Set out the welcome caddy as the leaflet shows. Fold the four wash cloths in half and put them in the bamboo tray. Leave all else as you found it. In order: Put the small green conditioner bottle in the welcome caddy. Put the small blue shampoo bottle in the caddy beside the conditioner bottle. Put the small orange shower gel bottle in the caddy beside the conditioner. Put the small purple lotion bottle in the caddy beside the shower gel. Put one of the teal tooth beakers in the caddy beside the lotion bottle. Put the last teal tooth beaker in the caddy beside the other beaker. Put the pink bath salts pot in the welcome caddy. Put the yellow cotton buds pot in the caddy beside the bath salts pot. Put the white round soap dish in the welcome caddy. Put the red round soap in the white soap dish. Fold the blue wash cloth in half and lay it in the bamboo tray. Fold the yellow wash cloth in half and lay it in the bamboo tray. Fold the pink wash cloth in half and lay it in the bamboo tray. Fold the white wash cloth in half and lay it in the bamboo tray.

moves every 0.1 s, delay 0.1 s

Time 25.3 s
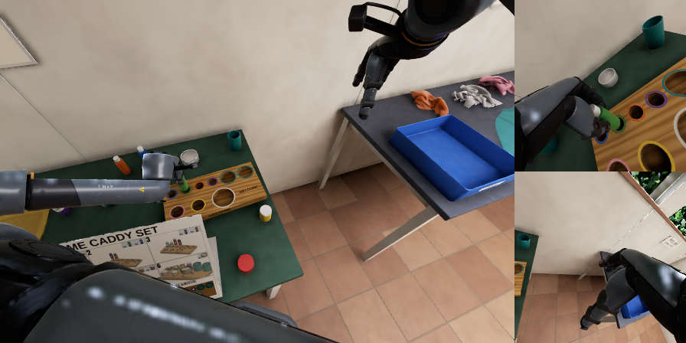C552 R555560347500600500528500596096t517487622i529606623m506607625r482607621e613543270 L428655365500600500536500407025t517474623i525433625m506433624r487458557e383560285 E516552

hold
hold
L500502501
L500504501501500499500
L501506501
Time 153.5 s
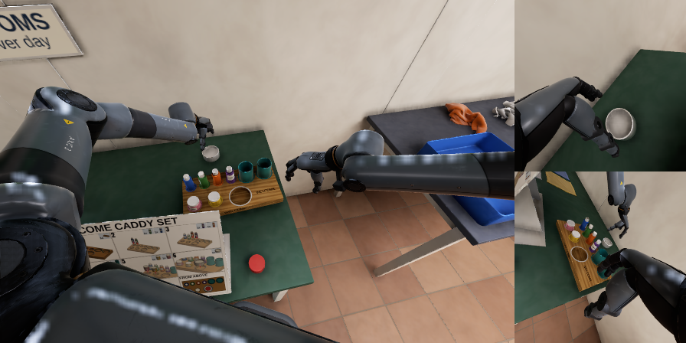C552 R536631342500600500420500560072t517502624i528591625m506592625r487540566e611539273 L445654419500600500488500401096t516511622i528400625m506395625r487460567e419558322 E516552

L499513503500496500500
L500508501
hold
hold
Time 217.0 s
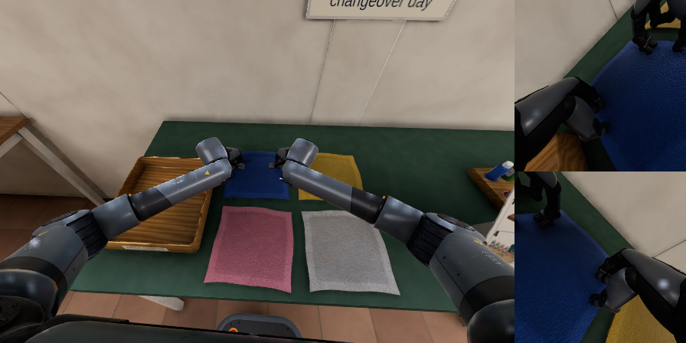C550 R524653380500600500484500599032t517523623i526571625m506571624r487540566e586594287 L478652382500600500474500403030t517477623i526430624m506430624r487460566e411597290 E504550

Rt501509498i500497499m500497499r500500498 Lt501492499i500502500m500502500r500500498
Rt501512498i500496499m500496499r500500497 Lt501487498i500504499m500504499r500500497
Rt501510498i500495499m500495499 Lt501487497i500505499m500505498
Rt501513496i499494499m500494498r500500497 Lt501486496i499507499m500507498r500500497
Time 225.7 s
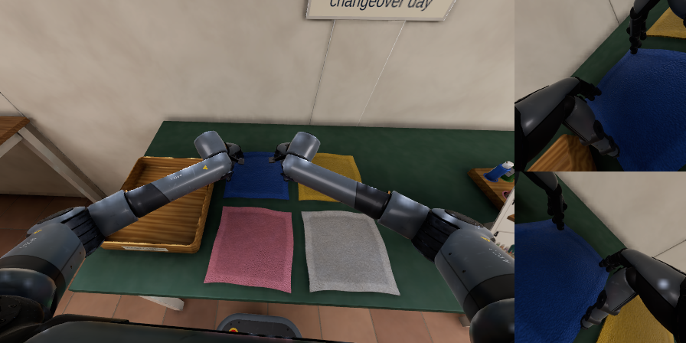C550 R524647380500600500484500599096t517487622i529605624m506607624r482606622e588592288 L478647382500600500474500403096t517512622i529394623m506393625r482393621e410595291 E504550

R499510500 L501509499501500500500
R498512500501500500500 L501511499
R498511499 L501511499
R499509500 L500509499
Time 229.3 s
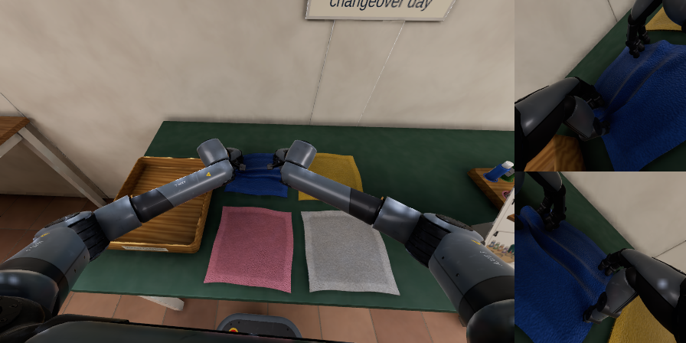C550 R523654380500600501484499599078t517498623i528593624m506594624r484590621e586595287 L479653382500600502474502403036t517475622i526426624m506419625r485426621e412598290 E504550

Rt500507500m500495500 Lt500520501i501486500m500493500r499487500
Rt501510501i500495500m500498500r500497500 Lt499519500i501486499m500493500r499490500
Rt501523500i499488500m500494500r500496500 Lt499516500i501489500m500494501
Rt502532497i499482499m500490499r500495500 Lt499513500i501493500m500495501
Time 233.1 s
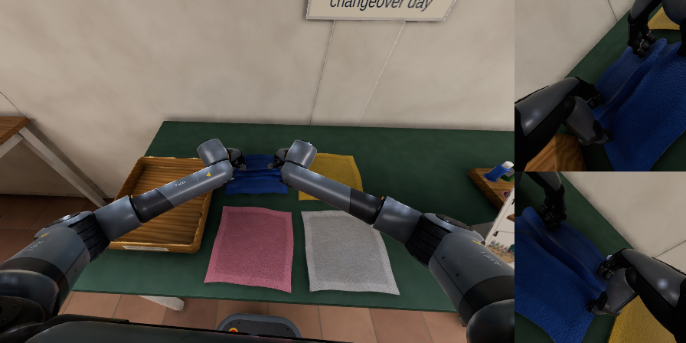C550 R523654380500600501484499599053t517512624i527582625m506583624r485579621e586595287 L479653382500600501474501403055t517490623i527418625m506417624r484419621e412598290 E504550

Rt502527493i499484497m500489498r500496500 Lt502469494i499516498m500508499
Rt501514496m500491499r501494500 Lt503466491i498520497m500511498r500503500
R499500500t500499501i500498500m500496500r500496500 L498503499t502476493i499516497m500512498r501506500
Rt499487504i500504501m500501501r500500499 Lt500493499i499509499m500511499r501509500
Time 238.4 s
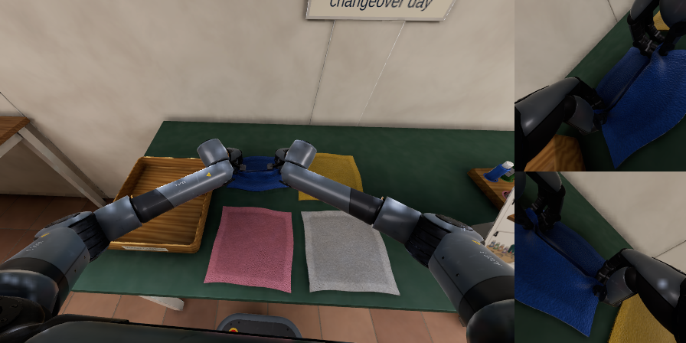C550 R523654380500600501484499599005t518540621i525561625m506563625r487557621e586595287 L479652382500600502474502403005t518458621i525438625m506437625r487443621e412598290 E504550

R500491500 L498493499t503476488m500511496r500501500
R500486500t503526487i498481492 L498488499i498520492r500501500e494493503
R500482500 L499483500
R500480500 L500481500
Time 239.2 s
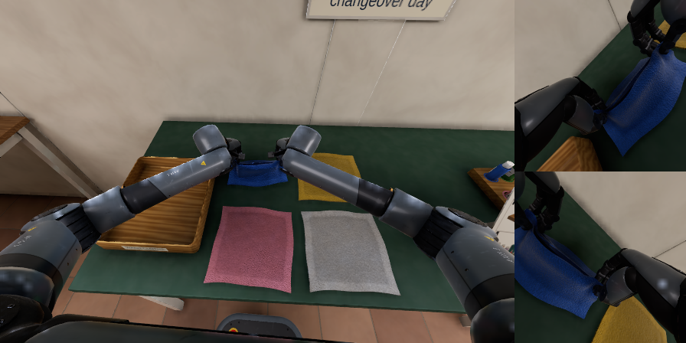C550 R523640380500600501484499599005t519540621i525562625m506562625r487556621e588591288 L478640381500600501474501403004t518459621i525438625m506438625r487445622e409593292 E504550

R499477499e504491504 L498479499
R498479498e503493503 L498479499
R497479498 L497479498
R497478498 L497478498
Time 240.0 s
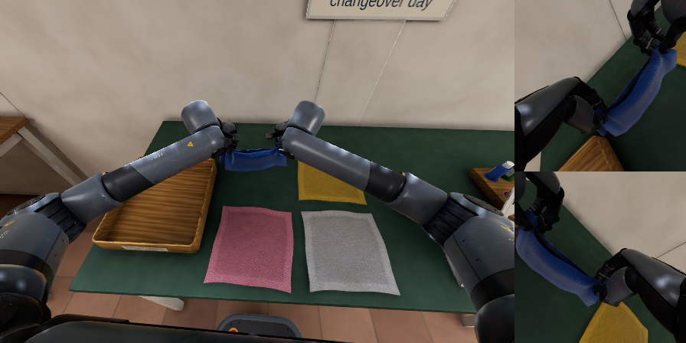C550 R521621378500600501484499599005t519540621i525562625m506562625r487556621e591585291 L476621380500600501474501403004t518459621i525438625m506438625r487445621e404587293 E504550

R496483497 L496483497
R497485498 L497486498
R498489498 L498489499
R498491499 L498492499
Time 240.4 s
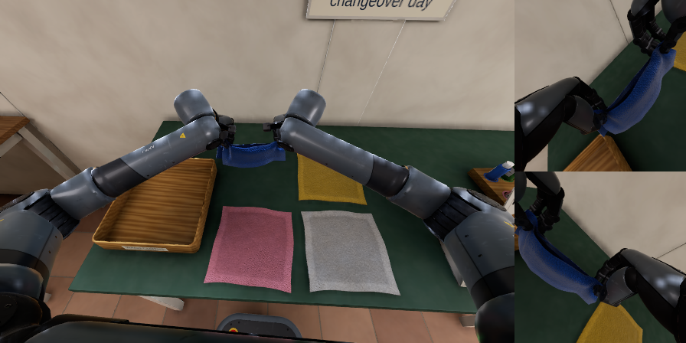C550 R519614377500600501484499599005t519540621i525562625m506562625r487556621e590582293 L474614379500600501474501403004t518459621i525438625m506438625r487445621e403584293 E504550

L499495499
hold
hold
L500500500
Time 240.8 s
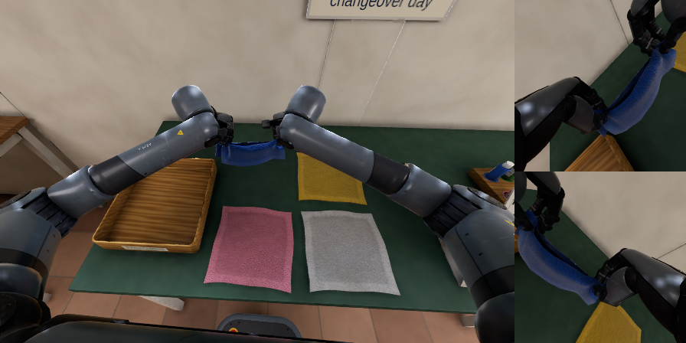C550 R519613377500600501484499599005t519540621i525562625m506562625r487556621e590582293 L474613378500600501475501403004t518459621i525438625m506438625r487445621e402584294 E504550

hold
hold
R500499499 L499500499
hold
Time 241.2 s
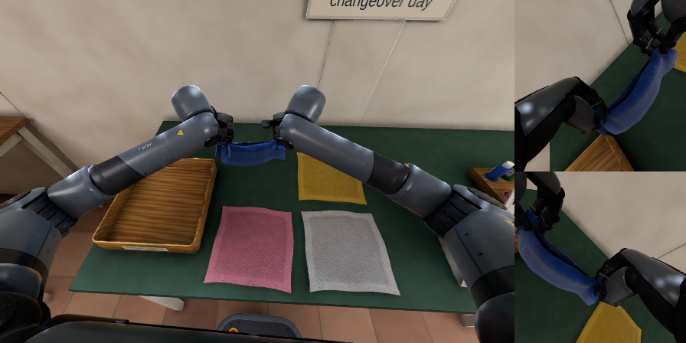C550 R519613377500600501484499599005t519540621i525562625m506562625r487556621e590582293 L474613378500600501474501403004t518459621i525438625m506438625r487445621e402584294 E504550

L499500500
hold
hold
hold
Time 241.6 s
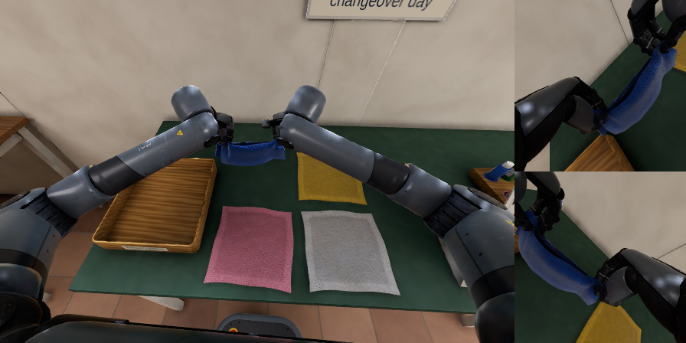C550 R519613377500600501484499599005t519540621i525562625m506562625r487556621e590582293 L474613378500600501474501403004t518459621i525438625m506438625r487445621e402584293 E504550

hold
hold
hold
hold
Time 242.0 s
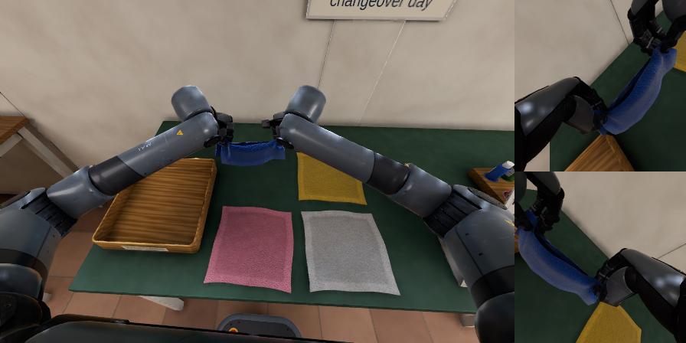C550 R519613377500600501484499599005t519540621i525562625m506562625r487556621e590582293 L474613378500600501474501403004t518459621i525438625m506438625r487445621e402584293 E504550

hold
hold
hold
hold
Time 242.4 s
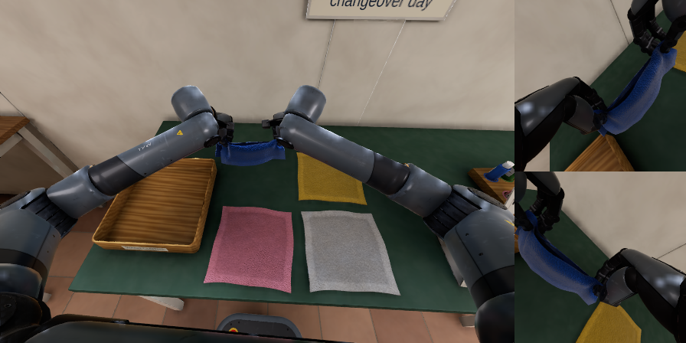C550 R519613377500600501484499599005t519540621i525562625m506562625r487556621e590582293 L474613378500600501474501403004t518459621i525438625m506438625r487445621e402584293 E504550

hold
hold
hold
hold
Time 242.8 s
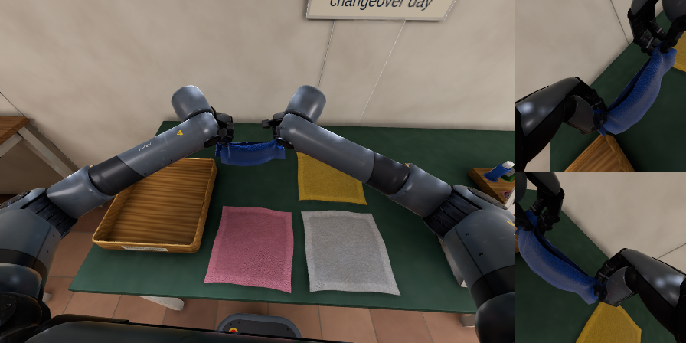C550 R519613377500600501484499599005t519540621i525562625m506562625r487556621e590582293 L474613378500600501474501403004t518459621i525438625m506438625r487445621e402584293 E504550

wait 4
R498500499 L497499499
R494499498501499500500 L494499498501500500500
R491498497 L490498497
R489498496501500500500 L487498496501500500500
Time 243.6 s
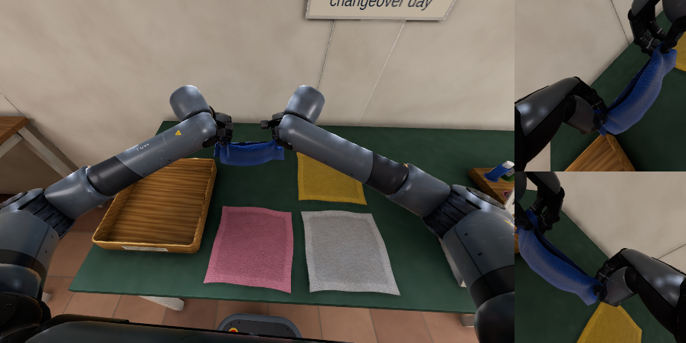C550 R517612376500600502483498599005t519540621i525562625m506562625r487556621e589582294 L472612378500600502474502403004t518459621i525438625m506438625r487445621e400583292 E504550

R486498495 L485498496e487494491
R484498495501500500500 L484498495501500499500
R482497494e492498505 L481497495i498521492
R480497494502500500500 L479497494502500500500
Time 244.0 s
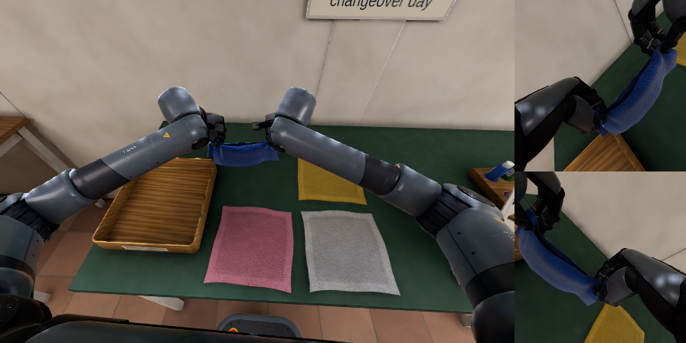C550 R512612375500600503484497599005t519540621i525562625m506562625r487556621e587582295 L467612376501600503474503403004t518458621i525438625m506438625r487445621e396582289 E504550

R478497493 L477497493502500500500
R476497492502500501500 L476496493r500501499
R475496492502500501500 L474496494502500499500m500512495
R474497493502500500500 L473497494
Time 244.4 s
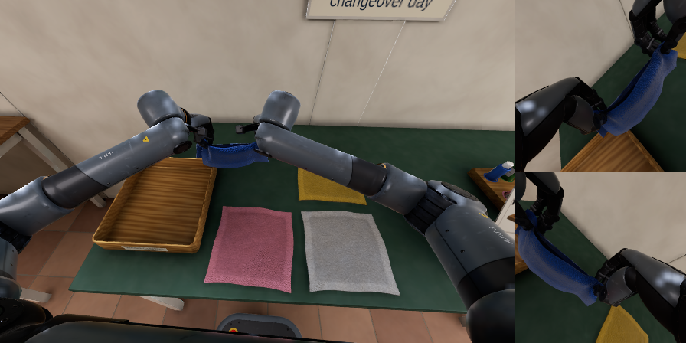C550 R502611372499600505484495599005t519541621i525562625m506562625r487556621e582583297 L457610374501600505475505403004t518459621i525438625m506438625r487445621e389579282 E504550

R473498494502499500500 L473499494502500500500
R473499495502500500500 L473499495502500500500t503474487
R474500495502500500500 L473500496502500499500
R474500496502500501500e483498506 L473500497502500499500
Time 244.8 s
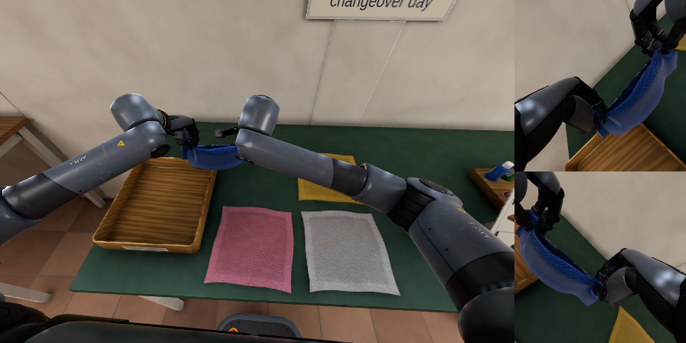C550 R491610370499600508483492598005t519541621i525562625m506562625r487556621e574583300 L446610372502600508474509404004t518459621i525438625m506438625r487446621e383575273 E504550

R474501497502500501500 L473500496502500500500
R473501497503500501500 L473500497502499500500
R473501496 L472501497502500500500
R472500496502500500500 L472501497502500499500
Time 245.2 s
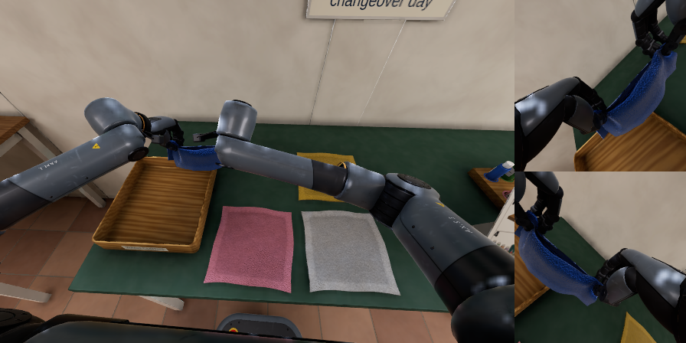C550 R479610368498599511484488598005t519541621i525562625m506562625r487556621e566583302 L434609370503599511475512404004t517458621i525438625m506438625r487446621e378571265 E504550

R472500496503500500500 L472501496502500499500
R473501496 L472501496502500500500e493483483
R474500496502499501500 L473500497502500500500
R474500497503500501500 L473500497502500500500
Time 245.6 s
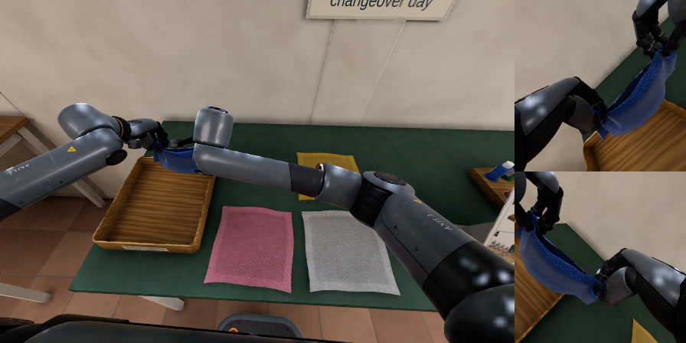C550 R467610367498599514484486598004t519541621i525562625m506562625r487556621e556582303 L422610369504599514475515404004t517458621i525438625m506438625r487446621e375565257 E504550

R474501497 L473501497502499499500
R473501496502500500500e478494501 L473501497502499499500
R474502496503500501500 L473502497502500500500
R476503497503500501500 L475503497502500500500
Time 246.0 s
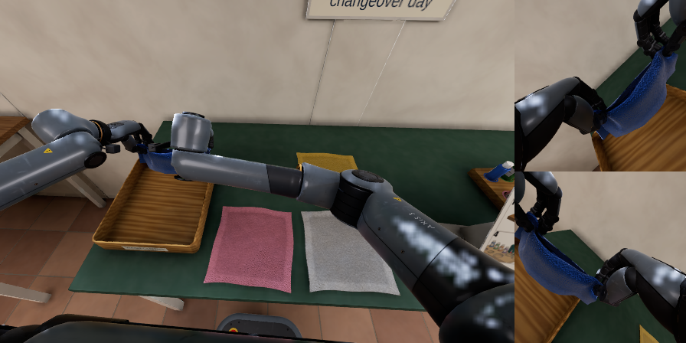C550 R456610365497598517484483597004t519541621i525562625m506562625r487556621e546581303 L411610368505598517476518405004t517458621i525438625m506438625r487446621e373559251 E504550

R480507497 L479507496502500500500
R485511497502500500500 L485511496503500500500
R491514497503500500500 L490514497503500499500
R495516498503500501500e501500499 L494516498502500499500
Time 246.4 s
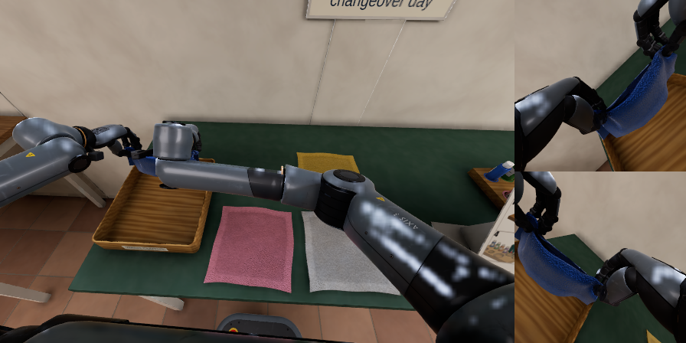C550 R446614364497598521484479596004t519541621i525562625m506562625r487556621e538581301 L401614366505598522475522406004t517458621i525438625m506438625r487446621e373558247 E504550

R498518498502500501500e503496502 L498518498i498522491
R501517499502500501500e503498502 L500517499502500500500
R501515498 L501515499
R501513498501500500500 L500513498
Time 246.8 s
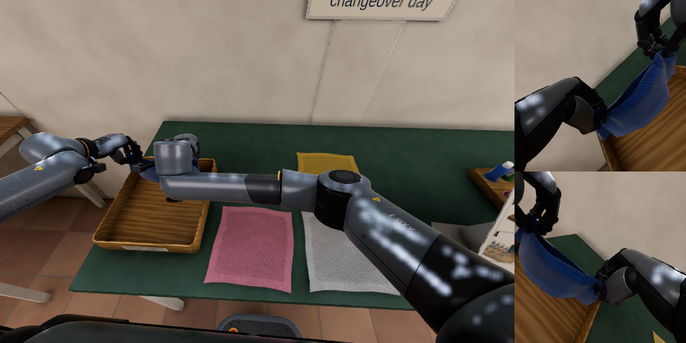C550 R445621363496597524484475596004t519541621i525562625m506562625r487556621e539581302 L400621366506597524475525406004t517458621i525438625m506438625r487446621e373564245 E504550

R500510499501500500500 L500510498501500500500
R500508499 L500507499
L500504500501500500500
hold
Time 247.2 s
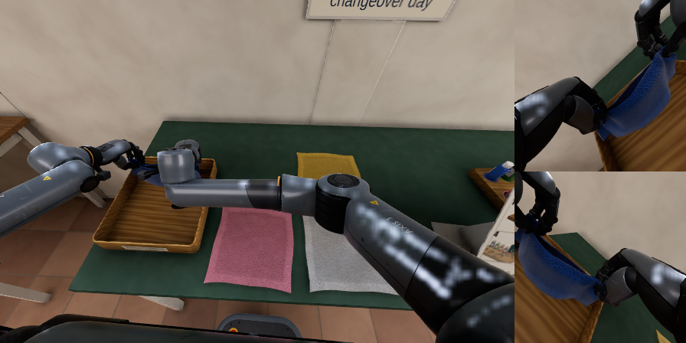C550 R445626363496597525484475595004t519541621i525562625m506562625r487556621e539582301 L400626365506597525476526406004t517458621i525438625m506438625r487446621e374567245 E504550

R501500500 Lr500501500
hold
hold
hold
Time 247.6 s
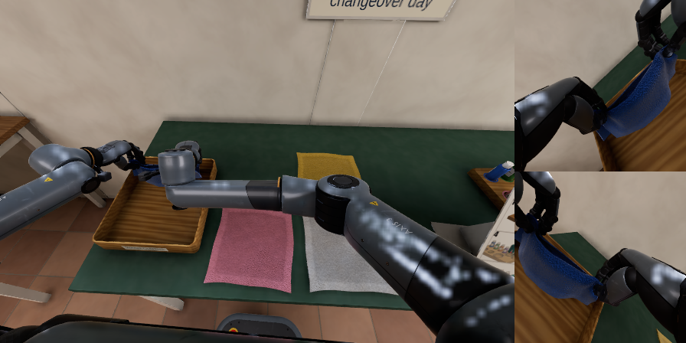C550 R445626363496597525484475595004t519541621i525562625m506562625r487556621e539582301 L400626365506597525476526407004t517458621i525438625m506438625r487446621e374567245 E504550

hold
R501499500
hold
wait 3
R501501499501500500500 L500501498
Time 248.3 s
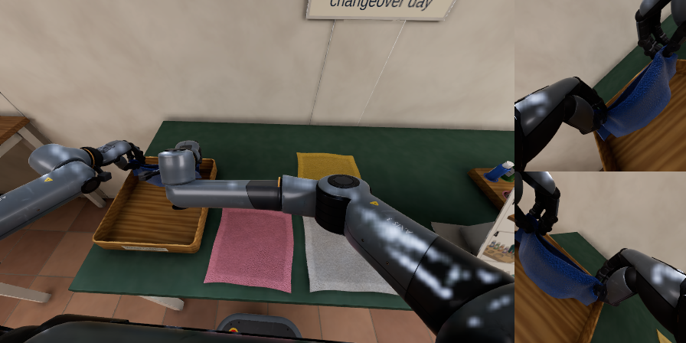C550 R445626363496597525484475595004t519541621i525562625m506562625r487556621e539582301 L400626365506597525475526407004t517458621i525438625m506438625r487446621e374567245 E504550

R501503496502500500500 L500503496501500499500
R500505494502500500500 L500505493502500499500
R500506493502500500500 L500506492502500499500
R500507491503500501500 L500507491502500499500
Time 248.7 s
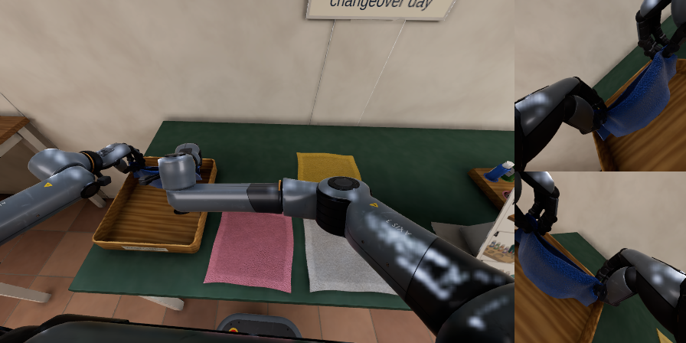C550 R445628361496596528484472595004t519542621i525562625m506562625r487556621e539584300 L400628363507596527476528407004t517458621i525438625m506438625r487446621e374569242 E504550

R500509489503500501500 L500508489503500499500
R500510488503500500500 L500509488503500499500
R500510488503500500500 L500510487503500499500
R499511488503500501500 L500510487503500500500
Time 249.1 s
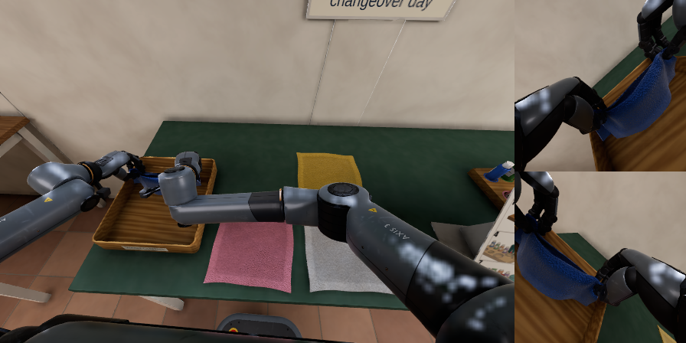C550 R445631357495595532484468593004t519542621i525562625m506562626r487556621e540586299 L400631359509595530476532408003t517458621i525438625m506438625r487446621e375571237 E504550

R500511487503500500500 L500510488503500500500
R500511487503500500500 L500511488503500499500
R500511488e501504497 L500511487503500499500
R500511488502500501500e500504498 L499511487
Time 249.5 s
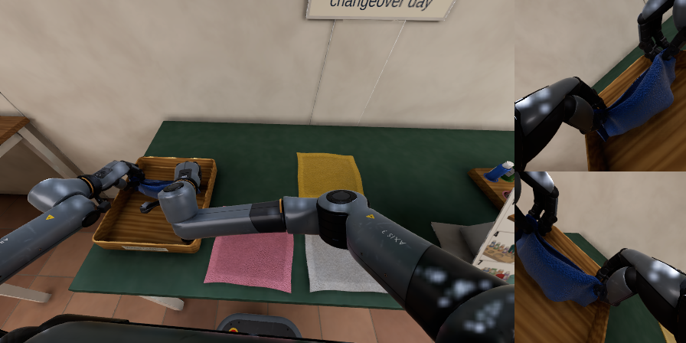C550 R445637351494593535484464592004t518542621i525563625m506563626r487556621e541590297 L400636353509593535477536410003t517457621i525438626m506438625r487446621e377577229 E504550

R499510488503500501500 L499511488502500499500
R500511488503500500500 L500511488503500499500
R500511488502500500500 L500511488
R499511487502500500500t502524488e498500499 L500511488502500500500
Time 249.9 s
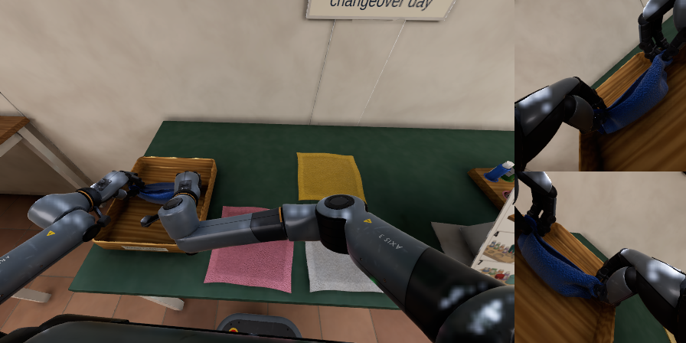C550 R445641346494592539485460591004t518542621i525563625m506563626r487556621e541592295 L400641348510592538477539411003t517457621i525437626m506438625r487446621e379580224 E504550

R499511488502500500500e497495503 L500511488502500499500
R500510489502500501500e498497502 L499510488503500499500
R500510489502500501500 L499509489
R500508490502500500500 L500508491502500500500
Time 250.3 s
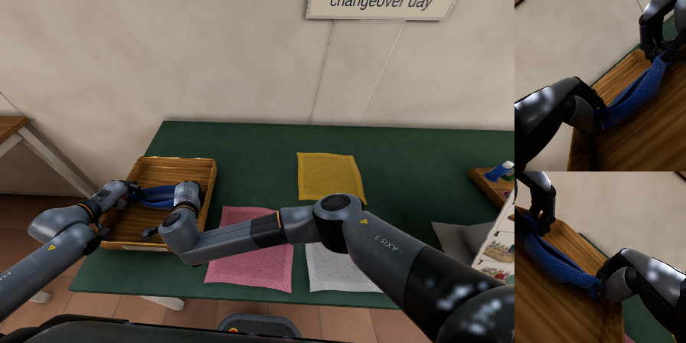C550 R444645341493590542485457589004t518542621i525563625m506563626r487556621e540592295 L399645343511591541477542412003t517457621i525437626m506438626r487446621e381581219 E504550

R500507492i498479492 L500507492
R500506495501500500500 L500506494501500499500
R500504496 L500504496
R500502498501500500500 L500502498501500500500
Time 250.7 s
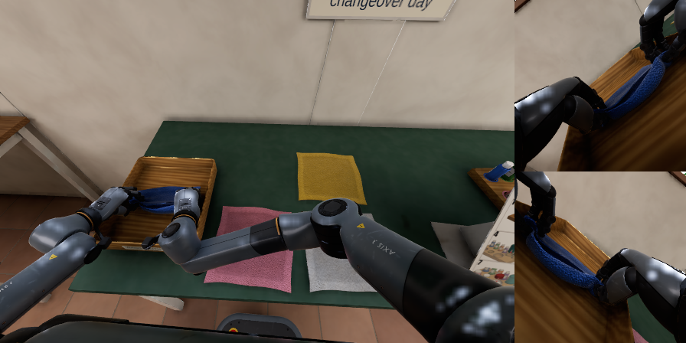C550 R444648339493590543485456589004t518542621i525563625m506563626r487556621e539593294 L399648341512590542478544413003t517457621i525437626m506438626r487446621e382582217 E504550

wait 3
Rt502519492i499482493m500489495 Lt503478490i498521492m500512495
Rt501515494i499484494m500490496 Lt501489496i499515495m500509497r500498500
R501500499t501513495i499485495m500491496 L500499499t500505501i500504498m500503498r499493500
R501500498t500504499i499491497m500494497r500502500 Lt499510503i500501499m500501499r499492500
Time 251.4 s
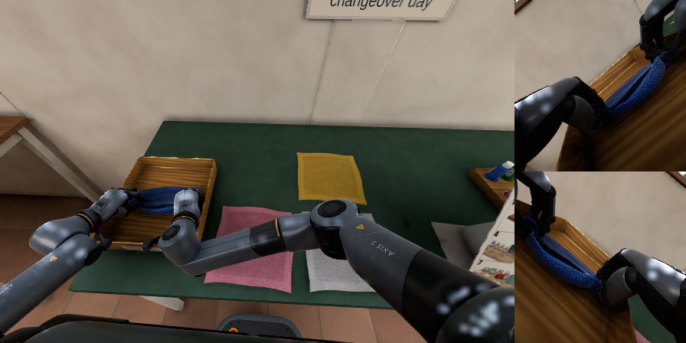C550 R444648338493590544485456588004t518542621i525563625m506563626r487556621e539593294 L399648340511590543477544413004t517457621i525437626m506437626r487446621e383583217 E504550

Rt499491502i500499499m500500498r499508500 L500500498t499513502i500499499m500499498r499492500
R500500499t499488502i500502499m500502499 L500500498t500512501i500497499m500497499r500495500
R500500498t499488502i500503500m500503500r499507500 L500500498t500510500i500496499m500496499r500496500
Rt499489501i501506500m500506500r499506500 L500500498t500505500i500495500m500495500r500495500
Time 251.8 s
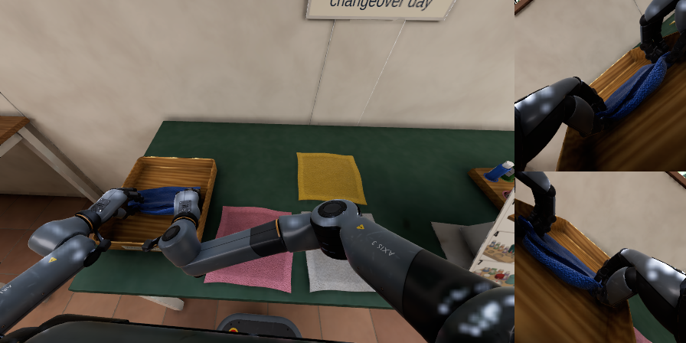C550 R444648338493590544485455588012t517534623i525562624m506563624r486562621e539594294 L399648340511590543477544413018t517471624i525437624m506437624r486436621e383582216 E504550

R500500498t500494500m500504500 L500500498i500495501m500495501r500495500
R500500498t500495500i501506500m500506500r499506500 L500500498t500502500i500495501m500495501r500495500
R500500497t500498500i500503500m500503500r500504500 L500500498t500504500i500495500m500495500r500495500
Rt500495500i501506500m500506500r499506500 L500500498t500505500i501495500m500495500r500495500
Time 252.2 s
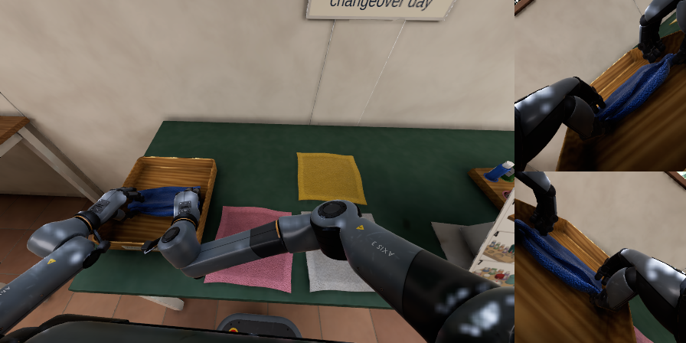C550 R444648337493589544485455588030t517523624i526570625m506570625r485570621e539594294 L399648339511590543477544413030t517477624i526430625m506430625r485430621e383582215 E504550

R500500498i500504500m500504500 Lt500503500m500497500
Rt500493500i501506500m500506500r499506500 L501499498t500505500i501495500m500495500r500495500
R500499498t500497500i500503500m500503500r500503500
Rt500494500i501506500m500506500r499506500 L500500499t500507500i501494500m500494500r499494500
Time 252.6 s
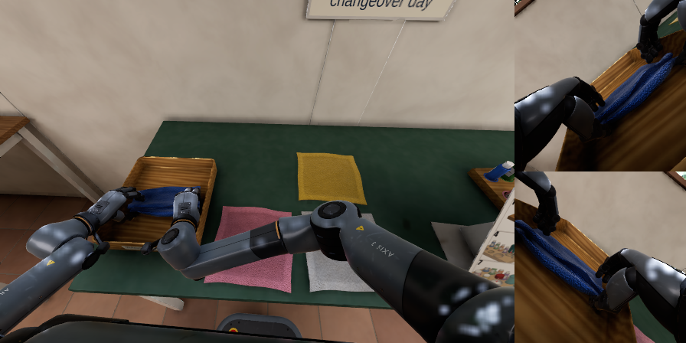C550 R444648336493590544485455588039t517519624i526575625m506575625r485575621e539594293 L399648338511590543477544413039t516481624i526425625m506425625r485425621e383582215 E504550

R500500499
Rt500496500 Lm500497500
hold
hold
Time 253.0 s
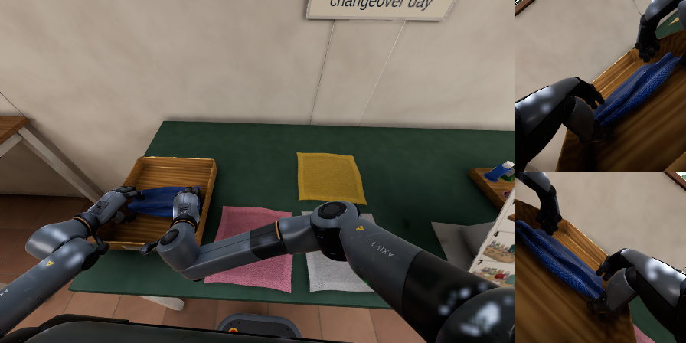C550 R444648336493590544485455588051t517513624i527581625m506581625r484581621e539594293 L399648338511590543477544413052t516487624i527419625m506419625r484419621e383581215 E504550

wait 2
R500496500499500500500i500501500m500501500r500501500 L500497499499500500500i500499500m500499500r500499500
R500493500498500500500t500498500m500502500 L501493499t500501500i500498500r500498500
R500489500498500500500i500501500r500501500 L501489499498500501500m500499500
R500486500497500499500t500498500i500502500m500502500r500502500 L500486500497500501500t500502500i500498500m500498500r500498500
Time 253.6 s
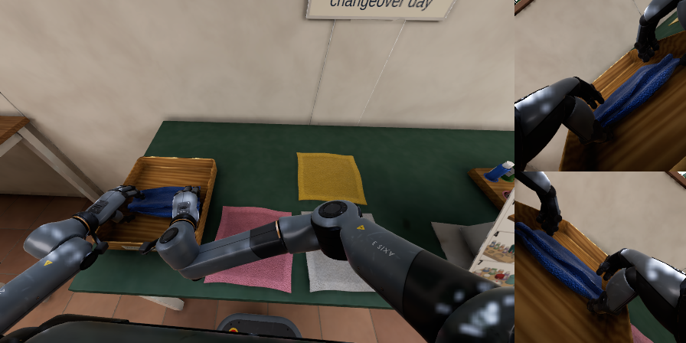C550 R444647336493590543485457589052t517512624i527581625m506582625r484581621e540594294 L399647338511590542477544413053t516488624i527419625m506419625r484418621e383580214 E504550

R500482500496500499500e503492506 L500482501496500501500
R500480501496500499500t500498500i500502500m500502500r500502500e503491507 L500481501495500501500t501502500m500498500r500498500
R501481503495500499500m500501500e504492506 L502481503494500501500i500499500
R501483505493500499500i500501500m500501500r500501500e504493506 L502483506494500502500t500502500i500499500m500499500
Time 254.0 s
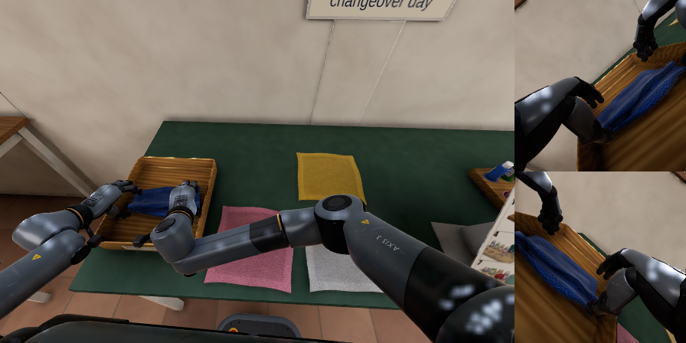C550 R444640336494592538485461591056t516510624i527583625m506584625r484583621e541591296 L399640338510592537477538410056t516490624i527417625m506417625r484417621e380575215 E504550

R502483508493500499500i500501500 L502484508493500502500t500501500i500499500m500499500
R502484509493500499500t500499500i500501500m500501500r500501500 L503484509493500502500t500501500i500499500m500499500r500499500
R502484509493500499500i500501500 L503484509493500502500i500499500
R502484510492500499500t500499500i500501500m500501500r500502500 L502484509493500502500t500501500i500499500m500499500r500499500
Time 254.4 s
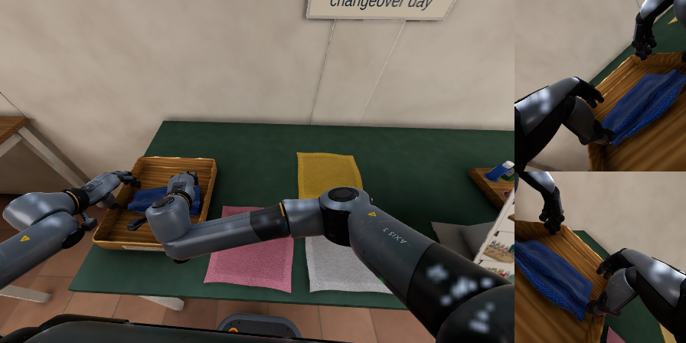C550 R445632339495596527484473595059t516509624i527584625m506585625r484584621e542587299 L400632341507596526476527407059t517491624i527416625m506415625r484415621e375565222 E504550

R503484510492500499500 L503485510493500502500i500499500
R503485509493500499500t500499500i500501500m500501500 L503485510493501502500t500501500i500499500m500499500r500499500
R502486509494500499500 L502486509493500502500t500501500
R502488508495500499500 L502488507494500502500e498477517
